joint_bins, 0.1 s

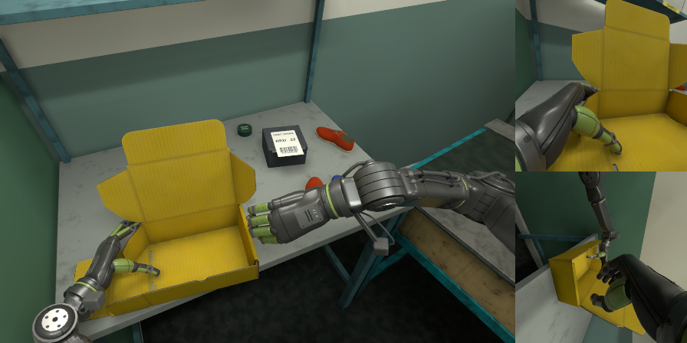R joints 62 34 -60 125 55 -60 -35, 449 15 165, 71 17 -69, -21 98 2, 32, tips 15 24 125, 21 70 125, 4 70 125, -12 70 122, -28 73 109. L joints 27 18 14 70 83 -67 -28, 593 250 37, 21 -80 -56, -89 8 -44, 96, tips 20 15 121, 21 -106 124, 4 -106 125, -13 -107 122, -28 -104 102. Torso joints 359. Base. Camera 150 196 657, 63 -33 -71, -46 -89 1

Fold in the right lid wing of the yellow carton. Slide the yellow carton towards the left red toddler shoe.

128 122 125 128 119 120 138 84 128 128 128 128 128 128 128 128 128 128 128 128 128 128 128 128 128 128 128 128 128 128 255 128 128 128 128 128 128 128 128 128 128 128 128 128 128 128 128 128 128 128
